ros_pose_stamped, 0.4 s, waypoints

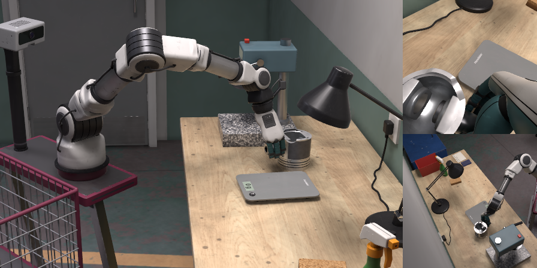R 645 -602 70, 45 20 -87, -47 -78 -42, 30, tips 15 23 124, 21 68 125, 4 68 125, -12 68 121. Camera -971 -1700 894, 70 61 -37, 66 -75 1
pose: {position: {x: 0.6446, y: -0.6023, z: 0.0703}, orientation: {x: -0.923, y: 0.288, z: -0.188, w: 0.169}}
gripper: {position: 0.0299}
thumb: {thumb_x: 0.0150, thumb_y: 0.0231, thumb_z: 0.1243}
index: {index_x: 0.0215, index_y: 0.0679, index_z: 0.1250}
middle: {middle_x: 0.0036, middle_y: 0.0681, middle_z: 0.1251}
ring: {ring_x: -0.0123, ring_y: 0.0675, ring_z: 0.1213}

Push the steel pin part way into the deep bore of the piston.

pose: {position: {x: 0.6450, y: -0.6020, z: 0.0704}, orientation: {x: -0.923, y: 0.290, z: -0.188, w: 0.170}}
gripper: {position: 0.0342}
thumb: {thumb_x: 0.0149, thumb_y: 0.0197, thumb_z: 0.1243}
index: {index_x: 0.0212, index_y: 0.0712, index_z: 0.1251}
middle: {middle_x: 0.0034, middle_y: 0.0715, middle_z: 0.1252}
ring: {ring_x: -0.0124, ring_y: 0.0710, ring_z: 0.1215}
